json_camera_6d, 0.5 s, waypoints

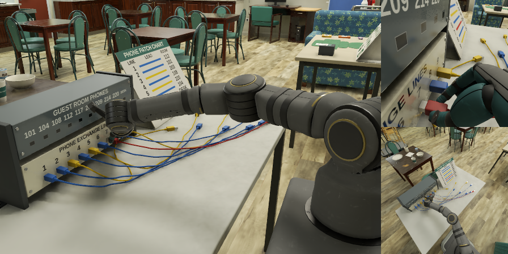R -229 35 1028, -54 57 61, 53 -33 78, 5, tips 12 27 104, 13 50 105, 6 38 52. Base. Camera 1312, 0 -92 -39
{"arm": {"position": [-0.229, 0.035, 1.028], "rotation": [-0.650, -0.750, 0.126, 0.530, -0.328, 0.782], "gripper": 0.005, "thumb": [0.012, 0.027, 0.104], "index": [0.013, 0.050, 0.105], "middle": [0.006, 0.038, 0.052]}, "base": [0.000, 0.000, 0.000]}

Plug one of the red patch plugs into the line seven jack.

{"arm": {"position": [-0.232, 0.035, 1.029], "rotation": [-0.650, -0.750, 0.123, 0.528, -0.329, 0.783], "gripper": 0.000, "thumb": [0.017, 0.056, 0.091], "index": [0.019, 0.021, 0.089], "middle": [0.006, 0.037, 0.053]}, "base": [0.000, 0.000, 0.000]}
